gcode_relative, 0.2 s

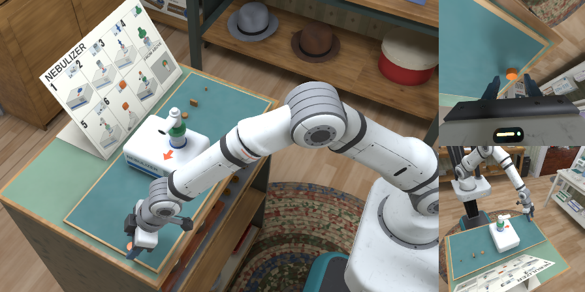R 671 340 40, 40 23 -89, -49 87 0, 52. Camera 242 732 1105, 26 -56 -79, -91 -41 -1

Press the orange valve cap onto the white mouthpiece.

G91 G1 X0.6 Y-0.6 Z-7.3
